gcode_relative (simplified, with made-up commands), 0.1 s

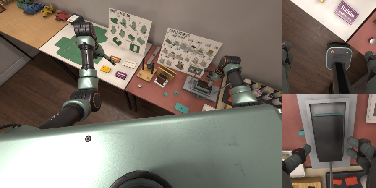R 449 -550 122, -1 -3 -100, 84 -55 1, 65, tips 0 -41 145, 12 41 146, -12 41 147. L 589 193 266, 0 0 -100, 0 -100 0, 126, tips 0 75 145, 12 -74 147, -12 -74 147. Base. Camera 113 -8 832, 39 -4 -92, -11 -99 0

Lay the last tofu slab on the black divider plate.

G4 P0
